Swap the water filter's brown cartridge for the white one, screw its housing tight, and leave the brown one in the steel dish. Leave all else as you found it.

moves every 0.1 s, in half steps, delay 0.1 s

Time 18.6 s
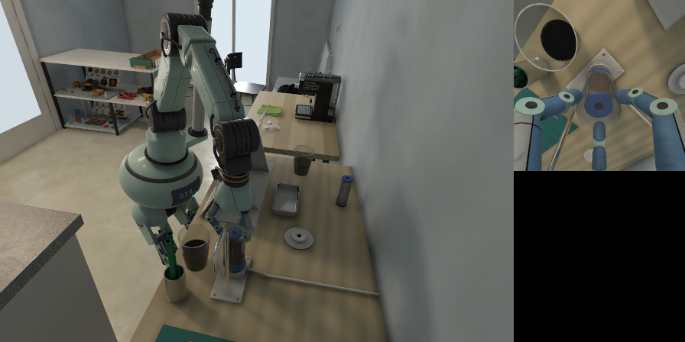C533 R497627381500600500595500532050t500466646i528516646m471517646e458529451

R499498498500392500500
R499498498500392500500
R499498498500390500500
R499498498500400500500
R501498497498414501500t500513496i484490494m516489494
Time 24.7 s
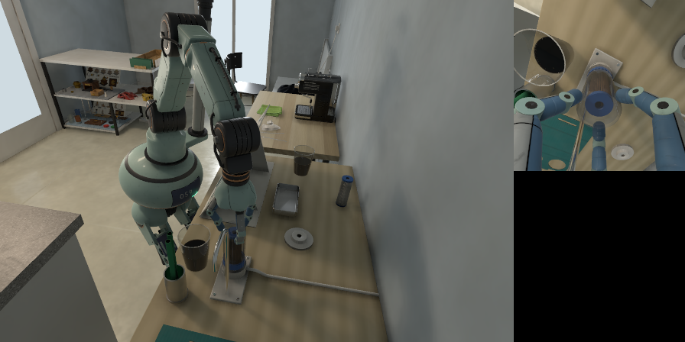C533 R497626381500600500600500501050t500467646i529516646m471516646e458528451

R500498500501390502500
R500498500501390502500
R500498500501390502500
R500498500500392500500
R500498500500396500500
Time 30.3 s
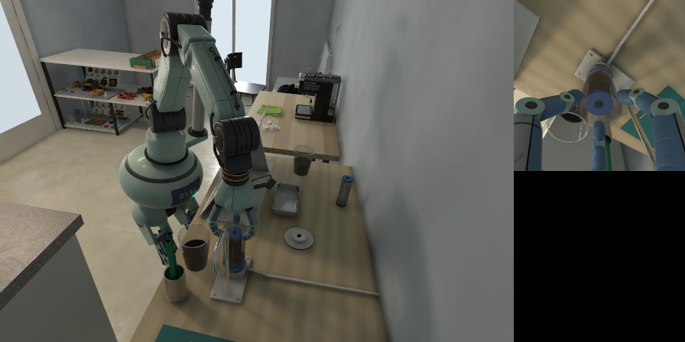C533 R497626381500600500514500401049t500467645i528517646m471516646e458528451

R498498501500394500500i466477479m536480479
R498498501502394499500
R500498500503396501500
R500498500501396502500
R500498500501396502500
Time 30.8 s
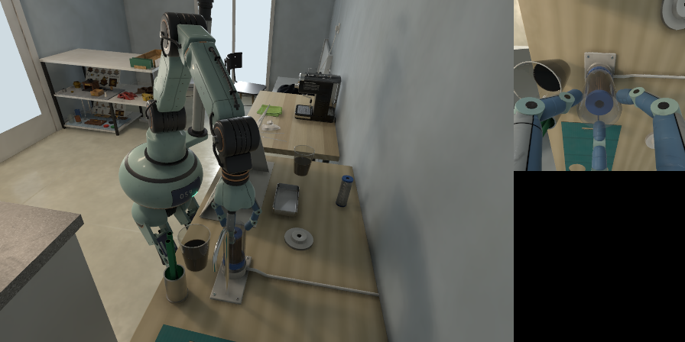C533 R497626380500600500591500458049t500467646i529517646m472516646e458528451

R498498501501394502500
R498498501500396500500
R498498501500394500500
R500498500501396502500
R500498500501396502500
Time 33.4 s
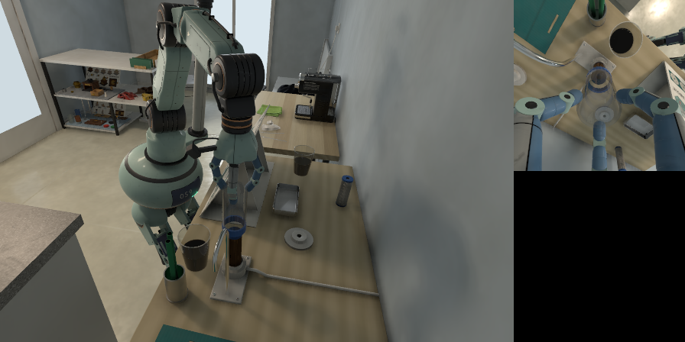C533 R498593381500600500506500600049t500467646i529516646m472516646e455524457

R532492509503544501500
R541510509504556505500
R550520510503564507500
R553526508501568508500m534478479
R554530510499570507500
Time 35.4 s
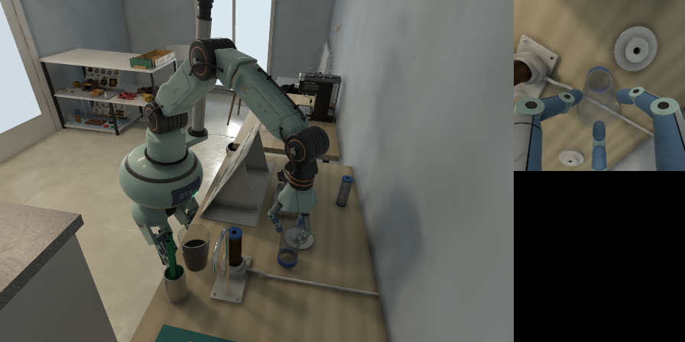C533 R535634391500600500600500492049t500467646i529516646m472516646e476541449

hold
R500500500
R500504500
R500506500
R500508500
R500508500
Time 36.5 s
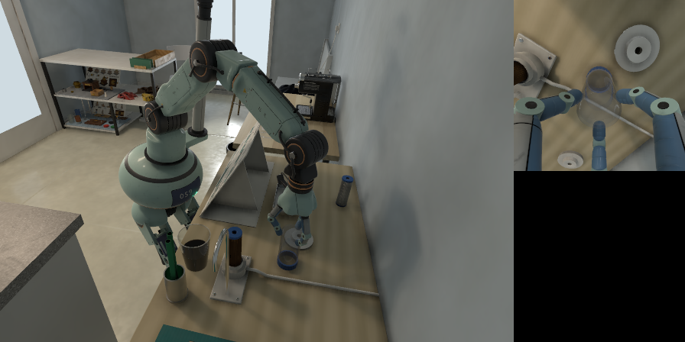C533 R535636391501600500600499492049t500467646i529516646m472516646e477542448

R500500500
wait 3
Rt500519493i478484490m522485490
Rt500503499i496497499m504497499
Rt500498500i501501500m499501500
Rt500497500i503502500m497502500
hold
hold
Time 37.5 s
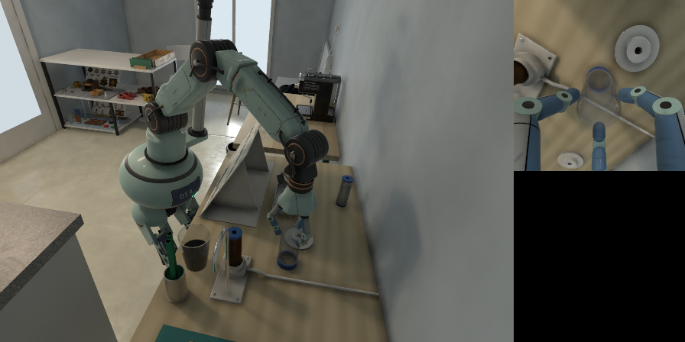C533 R535636391500600500600500492057t500462646i532518646m469518646e477542448

Rt500499500
hold
R500498500t500496500i504503500m495503500
R500490500t500496501i505503501
R498478501t500496501m495503501
R498462501498502501500
R494452500497502499500i501501500
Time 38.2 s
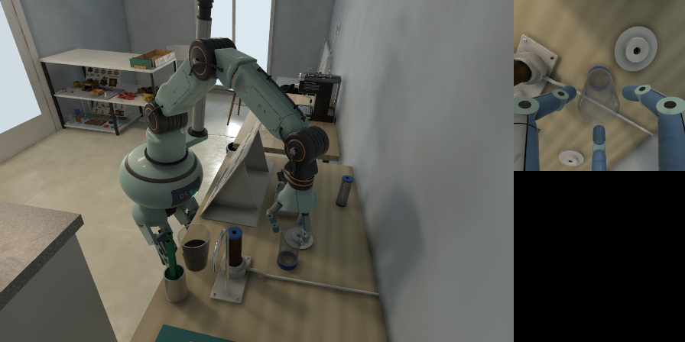C533 R535631391500600500600500492068t500458647i537521647m463521647e476540449

R480452499492504492500
R465456495489510485500
R446466496486516476500
R435480494486524467500
R428486493492532460500
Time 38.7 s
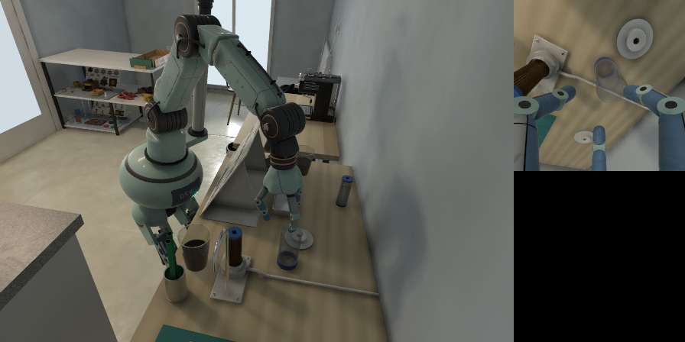C533 R524621389518598488596480480069t500457647i537522647m463521647e462525459

R425488492500540459500
R427486491505548461500
R432484493509554464500
R433488495512560467500
R435496494512560471500
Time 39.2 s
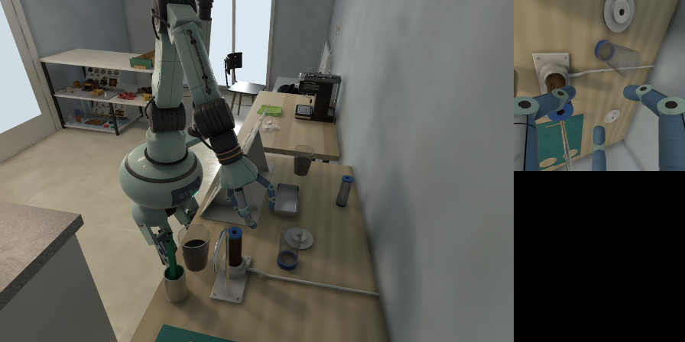C533 R505617386543587477563453439069t500457647i537522647m463521647e447516468

R445506492510552476500
R458518493507544480500
R473530492505534485500
R486540493502520490500t500502500i498498500m503499500
R498552490500510496500t500508499i490494498m511494498
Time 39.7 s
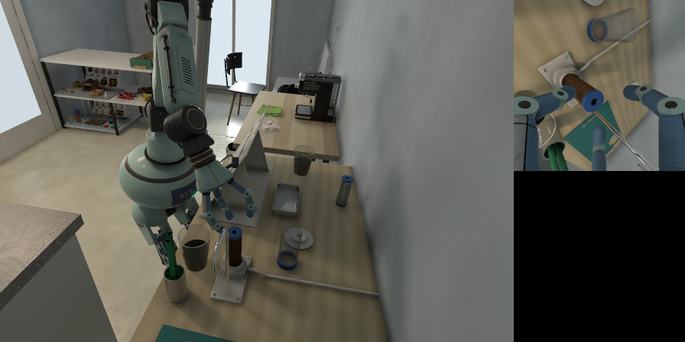C533 R495623384547581466528449418069t500458647i537521647m463521647e445516469

R507552491t500503499i497498499m503498499
R511546491t500501500i500501500m499500500
R510536494t500498501i503502501
R506524498
R502512499
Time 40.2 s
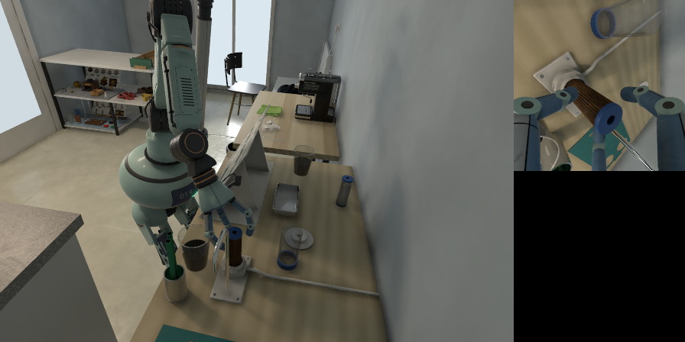C533 R497634382547581465527449418062t500461647i534520647m466519646e448520461

R502506499
hold
hold
hold
R496498500t500502500i498499500m502500500
R491498499t500506499i494496499m506497499
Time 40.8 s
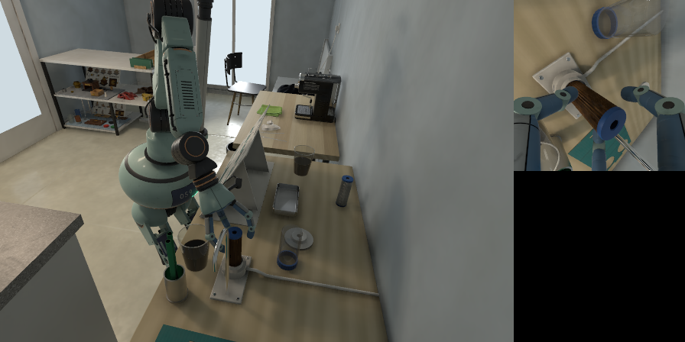C533 R496635381547581465527449418062t500461647i534520647m466519646e448520460

R493498499t500511500i491495500m509495500
Rt500512500i490494500m510494500
Rt500512500i490494500m509495500
Rt500506500i490494500m510494500
Rt500502499i498498499m502499499
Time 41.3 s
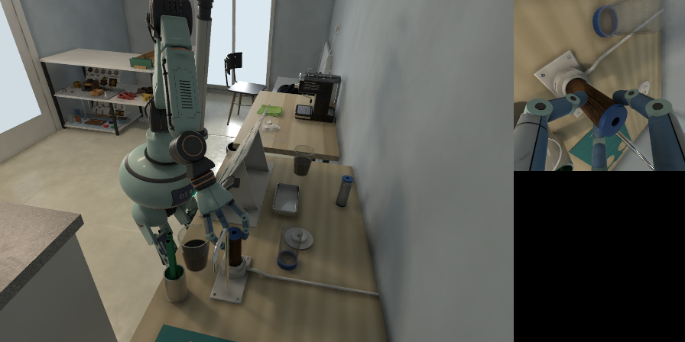C533 R496635381547581465527449418038t500474647i524514648m476514647e448520460

Rt500506497i492496496m507496496
Rt500511495i487493493m512493494
Rt500511495i486493493m514492494
Rt500510496i487494494
hold
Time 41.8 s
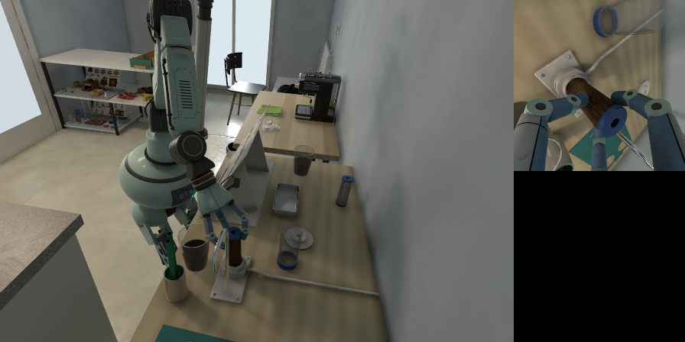C533 R495635381547581465527449418036t500476646i523513646m476514646e448520460

hold
R500496500
R500488500
R500478500t500508497i489496496m512493495
R500470500t500506498i492497497m510494496
R502460504502502499500
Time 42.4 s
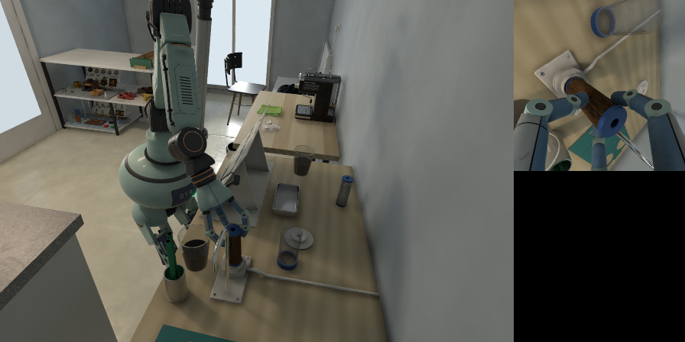C533 R495630381547581465527449418036t500475646i523513646m476513646e447518463

R507454506t500507497i490496496m511494495
R518456517504504500500t500509497i489496496m513493495
R531460528509506501500i488495495m514493494
R547462541512510502500
R559468554516514502500
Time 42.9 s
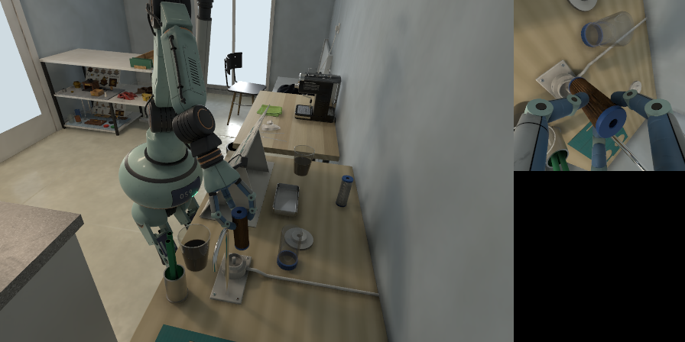C533 R502619388545583467522454414035t500476646i522512645m476513646e445515473

R569474562518516501500i488496496m515492494
R573478567517516504500
R572484574515516505500
R569490578512514504500
R560500581506512504500
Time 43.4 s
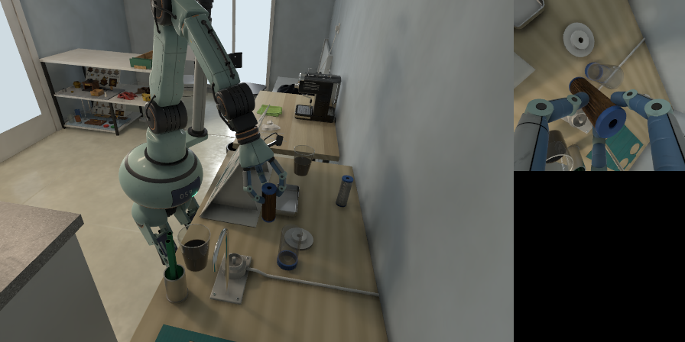C533 R522614408537589474511468406035t500476646i522512645m476513646e447513479

R553508586502510504500
R549514592499506503500
R545520594499506503500
R539524594498510505500
R535528594498514505500
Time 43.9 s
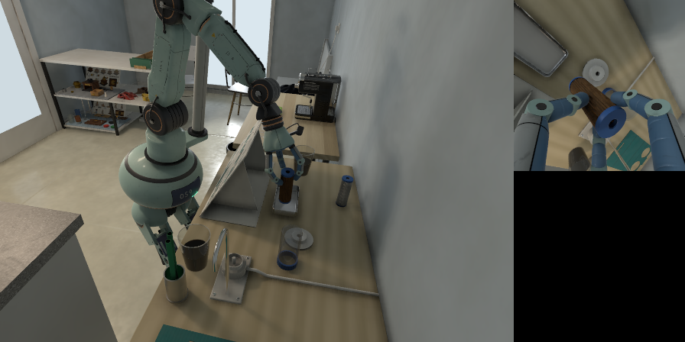C533 R534618433531590470505467406035t500476646i522512645m476513646e449513483

R528534594499520507500i488497496
R522538595500524506500
R517540582500522506500
R513542568502518506500
R509540548502514504500
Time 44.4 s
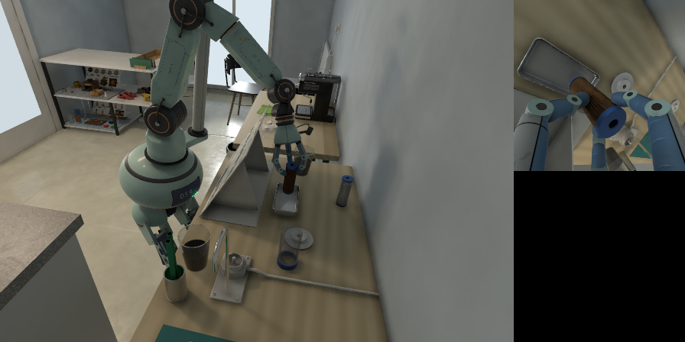C533 R539629457518592464490466407035t500476646i522513645m476513646e460516486

R504534531501508502500
R502524514503504501500
R500516504
Rm516493493
R500502500
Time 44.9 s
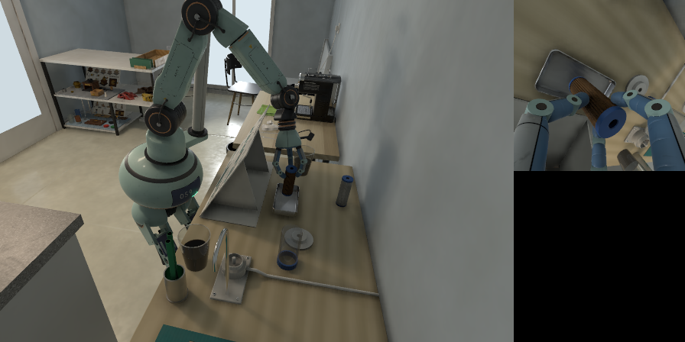C533 R540635461516592464486466407035t500476646i522513645m476513646e465518486

hold
hold
hold
R501504502496500500500
R500508504493500499500
R500510506492500497500
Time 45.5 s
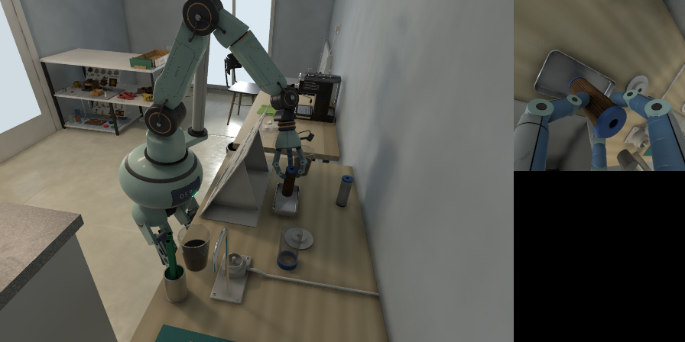C533 R540636462516591462486464408035t500476646i522513646m476514646e466519487

R502508506490500498500
R503508507490500498500
R502510506490500498500
R502510504
R501510502
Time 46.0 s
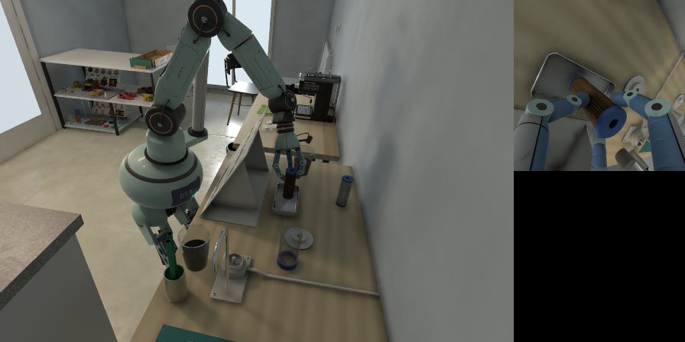C533 R540639463518588455485457411035t500476646i522513646m476514646e469520488

R500510500
R500510500
R500510500
R500512500
R500512500t499507497i489498496
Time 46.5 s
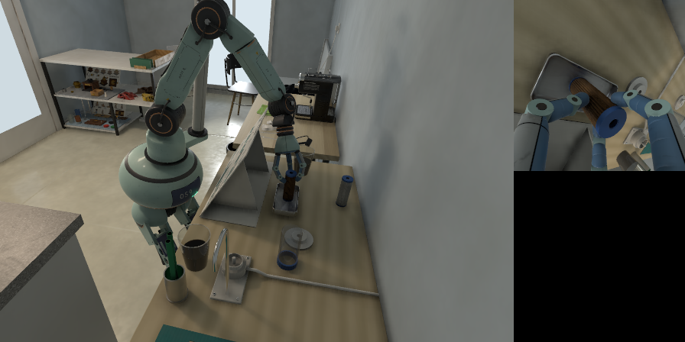C533 R540642463518588455485457411035t500476646i522513646m476514646e471521488

R500510500
R500500500
hold
hold
hold
hold
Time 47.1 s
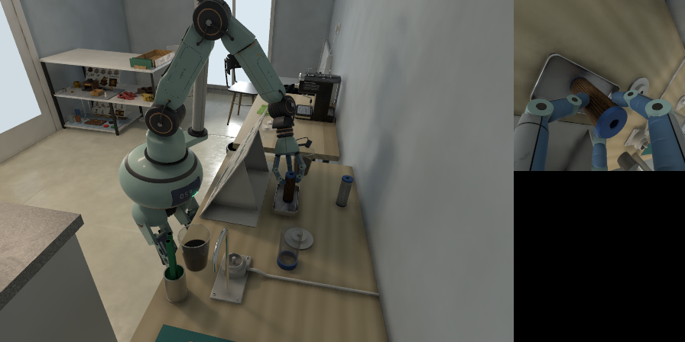C533 R540642463518588455485457411035t500476646i522513646m477514646e472521488

hold
Rt499506498i489497497m514493494
Rt500503499i495499499m506497498
Rt500499500i501500500m499500500
Rt500497500i502501500m498501500
Rt500496500i504502500m497502500
Rt500490500i508505500m493504500
Ri506504500m494503500
Rm497501500
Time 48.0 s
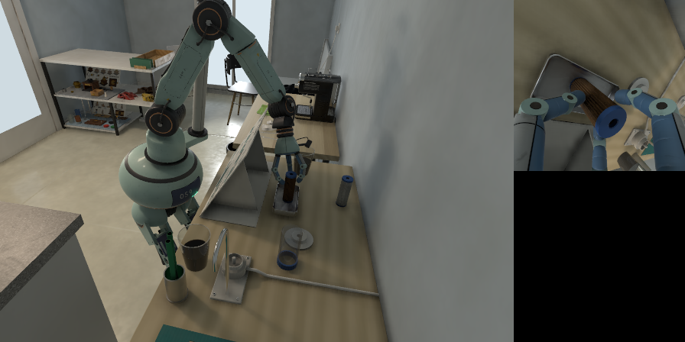C533 R540642463518588455485457411052t500467646i530517646m470518646e472521488

Rt500496500i502501500m498501500
R500496500t500493500i505503500m495503500
R498488501
R498476501
R500466500
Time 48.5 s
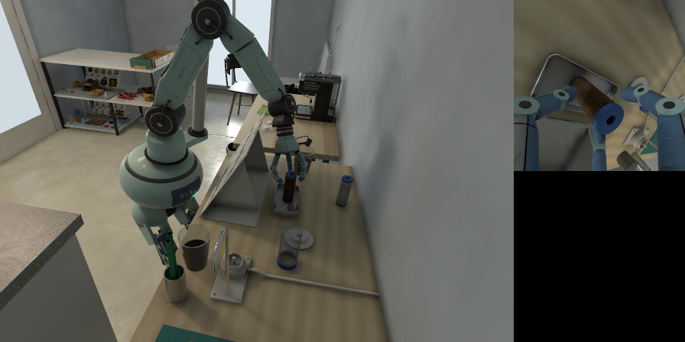C533 R540640463518588455485457411065t500459646i535520646m465521646e469520488

R506456498500494504500
R509452496501486508500
R520458492504476514500
R535468490503464518500
R551480492504452520500
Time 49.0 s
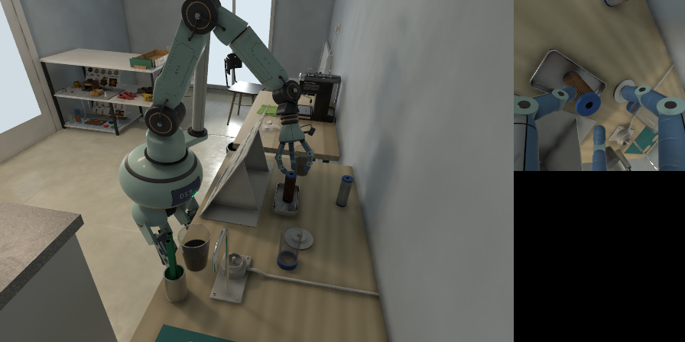C533 R545628462518590460506458409066t500458646i535521646m464521646e465518488

R562490494508442520500
R574496500509436518500
R580500504509432516500
R585502506511432517500
R587500505511434517500
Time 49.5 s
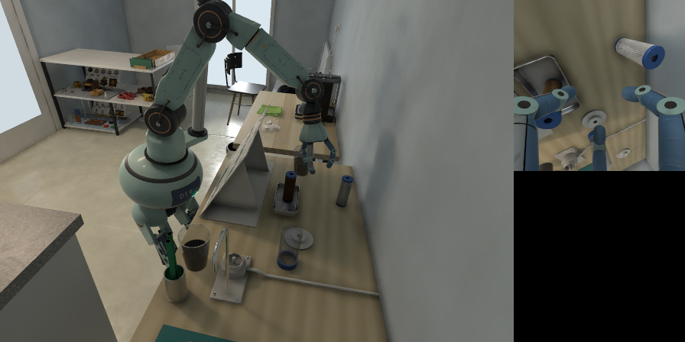C533 R565627463520596479562471427066t500458646i535521646m464521646e476525484

R588496503512434519500
R586492499513438521500
R579494493512446523500
R568500491509454522500t500502500i499499500m501499500
R552508494507468517500i497498500m503498500
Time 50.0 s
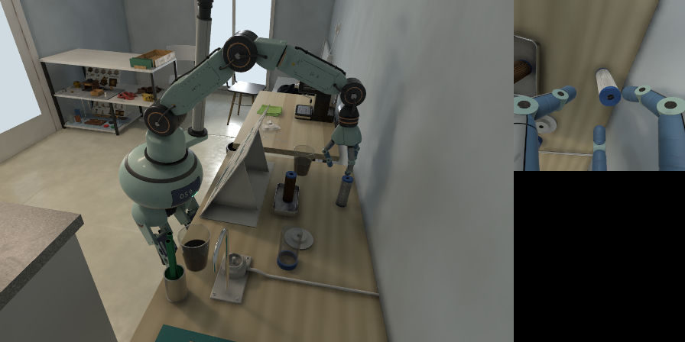C533 R587626463506600498595494469066t500459646i535521646m464521646e499547479

R533512495503480512500t500500501i500499500m501500500
R516514496500488506500t500502500i497498500m503498500
R504514498t500501500i500500501m501500500
R500508500t500503500i496498500m504498500
Rt500501500i501501500m499500500
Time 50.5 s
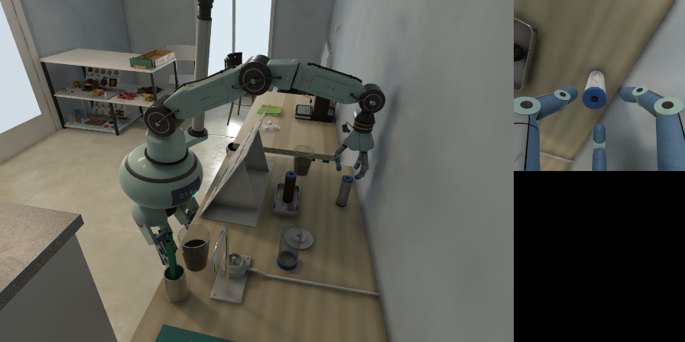C533 R591629463500600500598500479060t500461646i533519647m467519646e506557478

hold
Rt500499500i502501500
R499500498
R496504495
R492508492
R492518492
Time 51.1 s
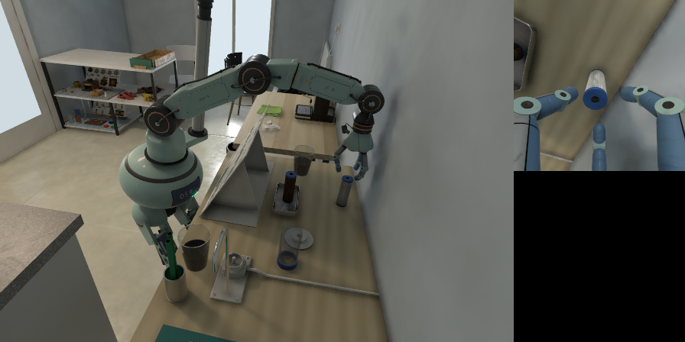C533 R591630462500600500598500479062t500461646i534519646m466519646e505556478

R494532492t500502500i498499500m502499500
R496542495t500505500i496498500m504498500
R497544499
R500538500t500504500i496498500m504498500
R500526500i497498500
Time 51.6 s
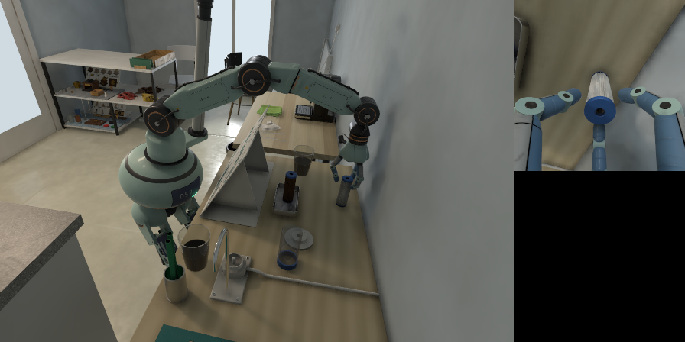C533 R590641461500600500598500479053t500466646i530517646m470517646e506558477

R500516500t500501500i500499500m500500501
Rt500504499i495497499m505497499
Rt500501500i499500500m501500500
Rt500503500i496498499m504498499
Rt500500501i500500501m500500501
Rt500511501i491495501m509494501
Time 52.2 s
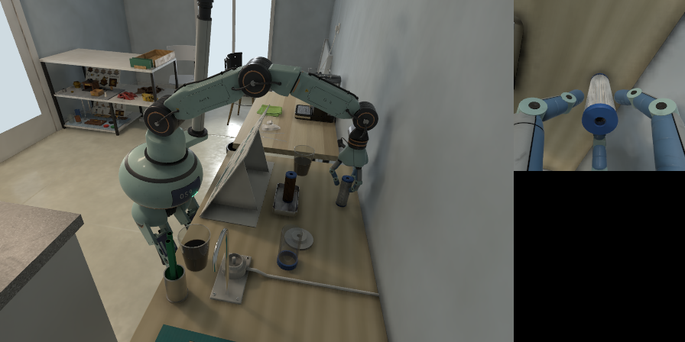C533 R590643461500600500598500479044t500470646i526515646m474515646e506559477

Rt500509500i493496500m507496500
Rt500508497i491495496m510494496
Rt500511494i485491492m514492492
Ri486491493m513492493
Rt500510496m512494495
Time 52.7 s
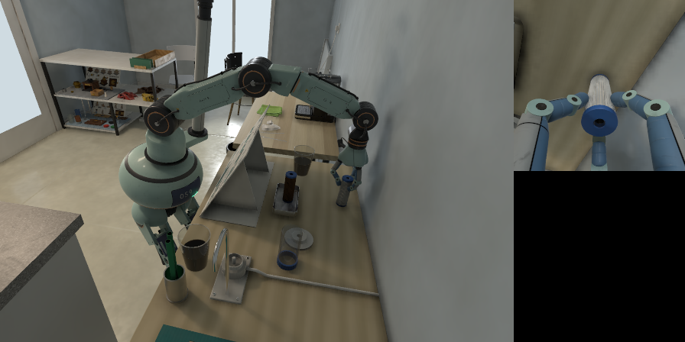C533 R590643461500600500598500479032t500476646i521513646m479511646e506559477

hold
hold
R499492498
R497486497500502500500
R486482488501504502500
R475480476501508502500
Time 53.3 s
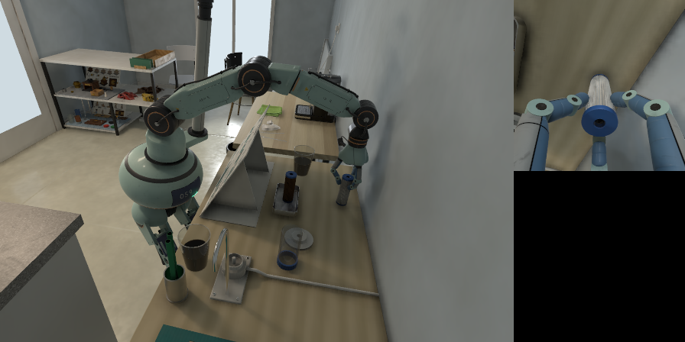C533 R588640460500600500597500477032t500476646i521512646m479512646e505557476

R458478461500512500500t500510496i486491494m513493494
R444480449500516500500t500512495i484489492m515492493
R430484440500520500500t500514494i482488491m517491492
R422488433500520500500i482488490m518490491
R420488432500518500500
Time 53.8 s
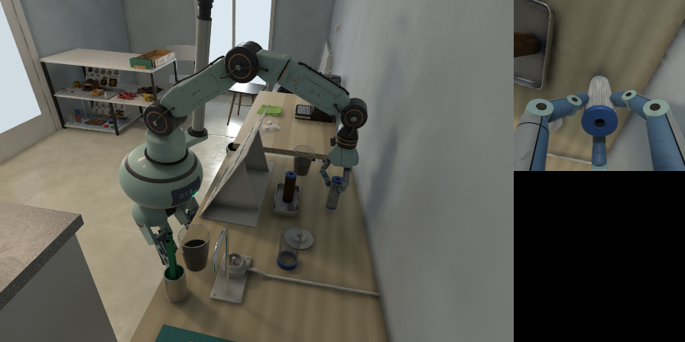C533 R573636445500600500593500463031t500477646i521512646m480511646e494544470

R417486430500518500500
R418484432500518500500
R415484431498518501500
R415486431498518501500
R418486432500518500500
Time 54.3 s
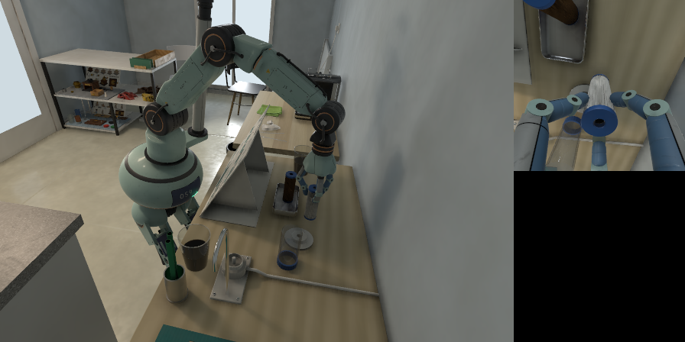C533 R550632425501600500585499447031t500476646i521512646m480511646e479533465

R419486434501518502500
R419486434499518503500
R419486434498520501500
R418486432500520500500
R417486430501522502500
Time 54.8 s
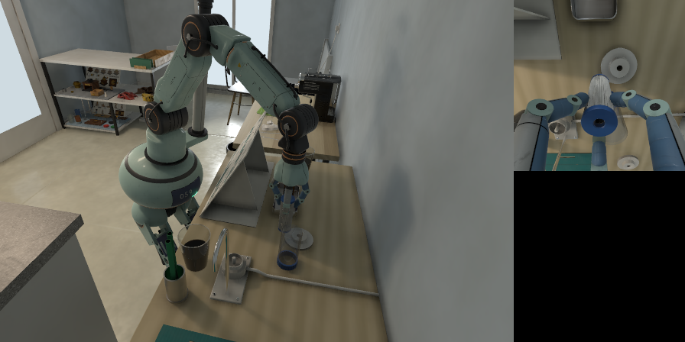C533 R528628406502600500574499433031t500476646i521512646m480511646e468528460

R417488430499522503500
R419488434499522503500
R417488435501522502500
R425492440501520502500
R437496446500518500500
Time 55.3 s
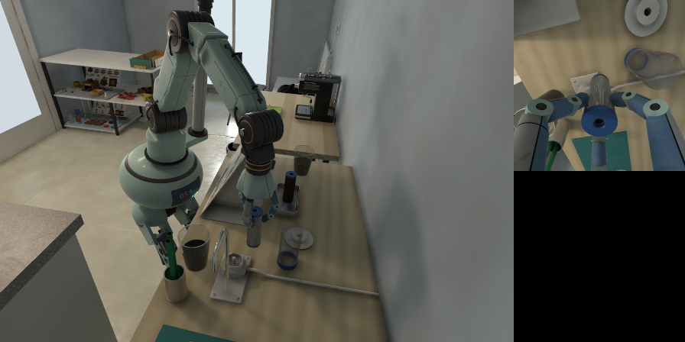C533 R506625388501600500559500419031t500476646i521512646m480511646e460527454

R450500458498514501500
R465504473499510503500
R480506484
R493504494
R499502498
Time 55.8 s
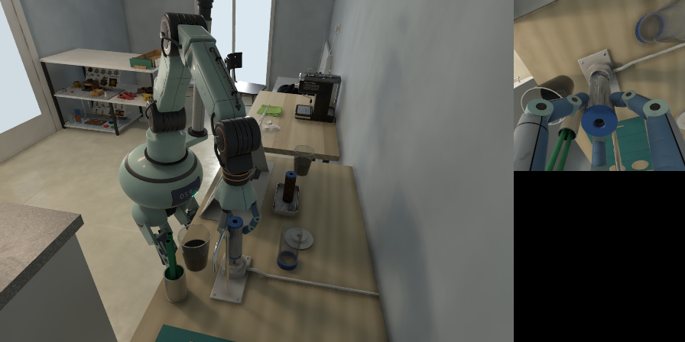C533 R497626381500600500552500415031t500476646i521512646m480511646e458528451

hold
R500500500
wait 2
R500502500
R499506498i482487490m518491491
R499508498
R500508500
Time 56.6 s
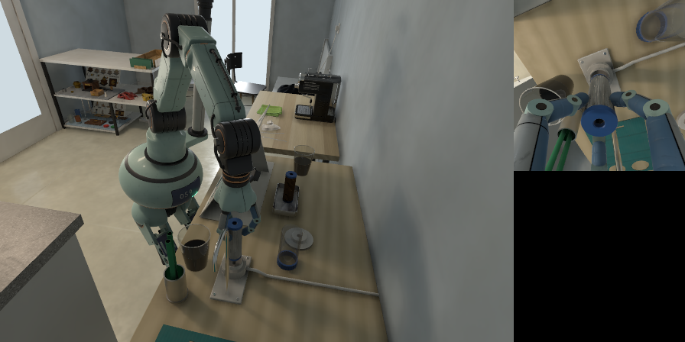C533 R497627380500600500552500415031t500476646i521511646m480511646e458529450

R501510502
R500510500
R500510500
R500510500
R500510500
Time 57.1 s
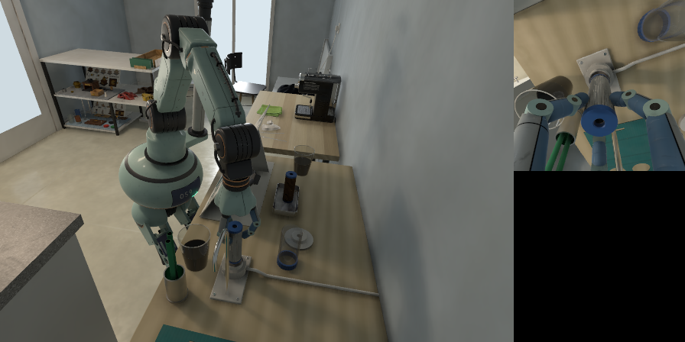C533 R497630380500600500552500415031t500476646i521511646m480511646e459529450

R500510500
R500510500t500515493m517490491
R500510500
R500510500
R500508500
